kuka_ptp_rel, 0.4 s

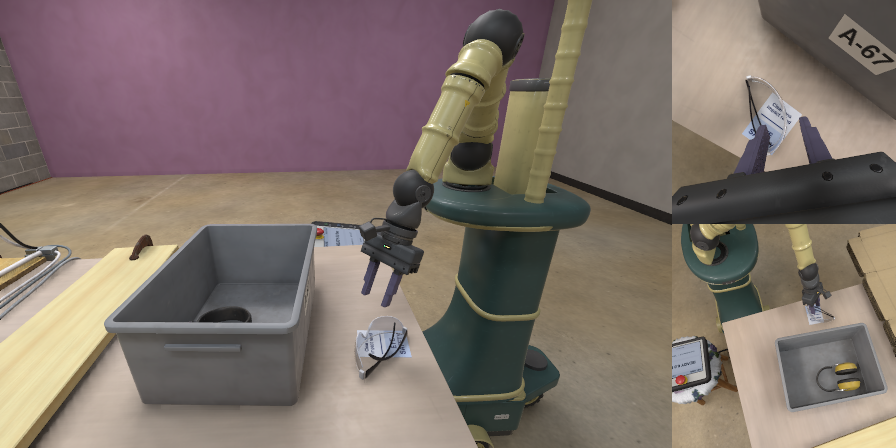R joints -70 44 -22 114 -136 -8 -33, 397 400 114, 31 16 -94, 70 -70 11, 40. Torso joints 678. Camera 497 951 503, -3 -92 -39, -100 4 -1

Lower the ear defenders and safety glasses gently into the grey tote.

PTP_REL {A1 1.35, A2 1.30, A3 1.73, A4 -0.53, A5 0.52, A6 1.32, A7 -0.64}
